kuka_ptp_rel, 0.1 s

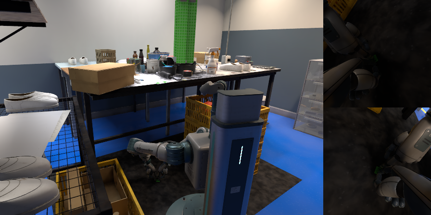R joints 86 -23 26 49 -34 -35 -2, 503 125 34, -10 -39 -92, 40 82 -40, 0, tips 33 78 95, 29 111 115, 6 29 74, -8 26 69, -19 29 64. L joints 79 43 58 70 -57 -50 -60, 536 275 34, 6 42 -91, -2 91 42, 0, tips 33 -78 94, 30 -117 112, 5 -29 74, -8 -26 69, -19 -28 64. Torso joints 169. Camera -800 504 1083, 92 -23 -32, -24 -97 1

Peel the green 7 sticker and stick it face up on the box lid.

R: PTP_REL {A1 0.34, A2 0.61, A3 0.74, A4 0.88, A5 -1.35, A6 0.05, A7 0.72}
L: PTP_REL {A1 0.08, A2 0.06, A3 -0.01, A4 0.10, A5 -0.01, A6 -0.04, A7 0.05}
L: SET_index({index_x 0.0, index_y 1.2, index_z 0.2})
